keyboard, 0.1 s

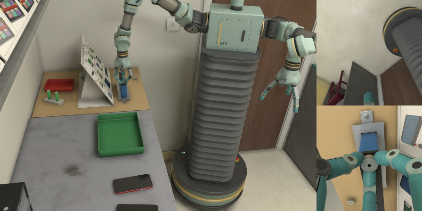R -164 813 1491, 0 100 0, -89 0 45, 16, tips 0 -16 146, 15 8 146, -13 8 147. L 548 671 1106, 0 100 0, -99 0 15, 142, tips 0 82 147, 71 -41 147, -71 -41 147. Base. Camera 929, 2 54 84, 100 -3 0

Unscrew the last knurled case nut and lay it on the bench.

R> q1 x15
